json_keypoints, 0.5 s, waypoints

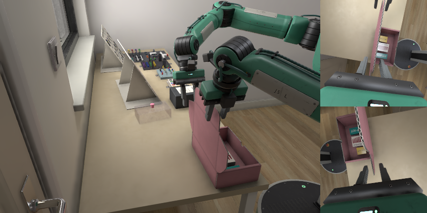R 654 -149 185, 0 32 -95, 100 1 1, 34. L 654 69 255, -1 -32 -95, -100 0 1, 35. Base. Camera 935 637 625, -18 -86 -48, -98 22 -3
{"right": {"points": [653.9, -187.9, 299.0, 627.4, -149.1, 185.3, 681.3, -148.9, 185.7]}, "left": {"points": [655.2, 107.4, 368.2, 626.1, 68.8, 255.0, 681.5, 68.8, 254.2]}, "base": [0.0, 0.0, 0.000]}

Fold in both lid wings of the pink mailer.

{"right": {"points": [653.7, -187.8, 299.0, 631.3, -149.0, 185.4, 677.2, -148.8, 185.7]}, "left": {"points": [655.4, 107.7, 369.4, 631.9, 69.1, 256.0, 676.2, 69.1, 255.5]}, "base": [-0.1, 0.2, 0.000]}
